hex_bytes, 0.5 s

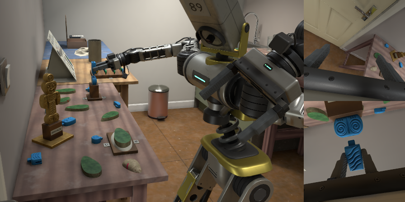R -271 354 1460, -92 26 -28, 31 4 -95, 33. L 139 198 506, -73 68 -9, -43 -34 84, 110. Base. Camera 514, 1 33 94, 100 -4 0

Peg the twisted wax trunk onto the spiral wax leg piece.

82C7F581082780D858CA1800800800800800800000800800800
